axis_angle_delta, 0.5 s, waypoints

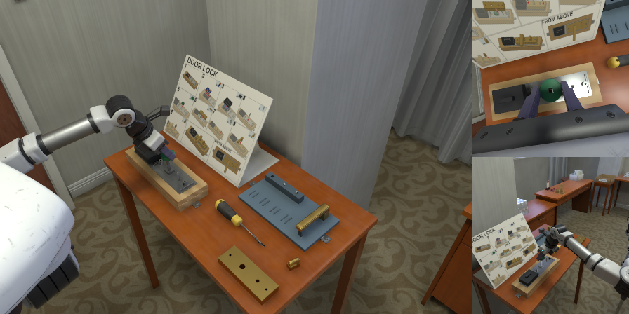R 747 125 128, 44 -16 -88, -35 -94 0, 42. Base. Camera 79 -504 865, 65 38 -65, 48 -88 -4

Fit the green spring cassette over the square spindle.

position: 0.0 0.4 -0.6; rotation: 0.77 0.49 0.41 0.2; gripper: 3.2
base: 0.0 0.0 0.0
